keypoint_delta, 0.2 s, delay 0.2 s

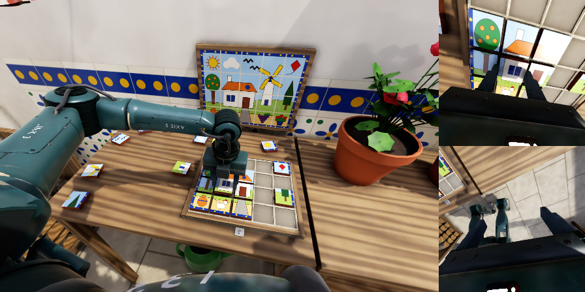R 367 215 64, 0 100 0, 93 0 -37, 110. L 16 451 344, 0 100 1, 98 0 -19, 51. Base. Head 22 41. Camera 1296, 0 66 75, 100 0 0

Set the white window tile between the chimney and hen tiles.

R500500500 L500506500515500497485500503 B500500500
